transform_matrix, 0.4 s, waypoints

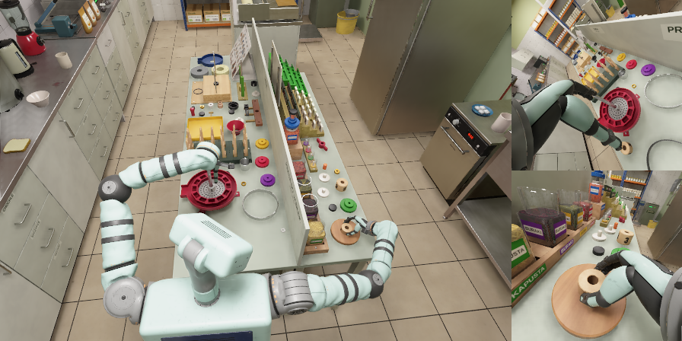R 435 -583 39, 4 57 -82, 100 -7 0, 42, tips 13 12 104, 18 67 105, 3 67 105. L 510 -15 395, 0 0 -100, -100 0 0, 81, tips 13 10 103, 18 -89 104, 3 -90 105. Base. Camera -249 -107 1221, 67 -5 -74, -7 -100 0
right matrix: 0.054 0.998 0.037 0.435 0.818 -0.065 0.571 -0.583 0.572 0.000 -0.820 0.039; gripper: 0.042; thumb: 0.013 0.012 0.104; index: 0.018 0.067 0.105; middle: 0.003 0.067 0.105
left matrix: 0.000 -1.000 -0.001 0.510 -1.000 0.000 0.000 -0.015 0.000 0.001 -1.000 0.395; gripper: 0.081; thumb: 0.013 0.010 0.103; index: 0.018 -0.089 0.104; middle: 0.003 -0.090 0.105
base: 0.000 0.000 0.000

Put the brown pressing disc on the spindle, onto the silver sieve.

right matrix: 0.054 0.998 0.037 0.435 0.818 -0.065 0.571 -0.582 0.573 -0.001 -0.820 0.066; gripper: 0.027; thumb: 0.014 0.034 0.100; index: 0.018 0.052 0.103; middle: 0.004 0.058 0.104
